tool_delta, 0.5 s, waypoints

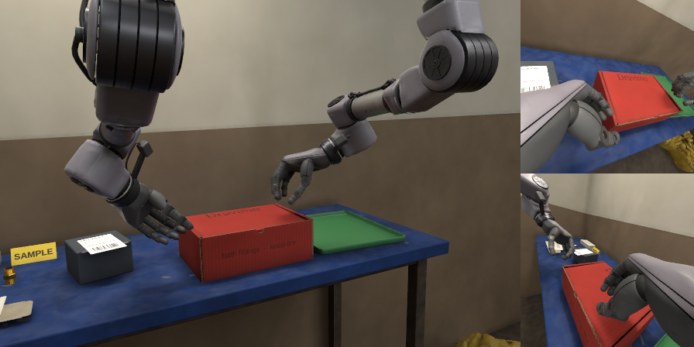R 51 209 932, -40 87 -28, -87 -26 41, 19, tips 15 29 125, 22 63 126, 5 64 126, -13 69 122, -32 64 109. L -162 233 805, 78 62 12, 36 -27 -89, 30, tips 15 -23 125, 22 -68 126, 5 -68 126, -13 -69 122, -33 -69 109. Base. Camera 367, 0 16 99, 100 3 0

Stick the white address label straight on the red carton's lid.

R493521498495500478493t500504500i500498500m500497500r500492500l500498500 L471495475498526466496t500496500i500501500m500501500r500501500l500500500
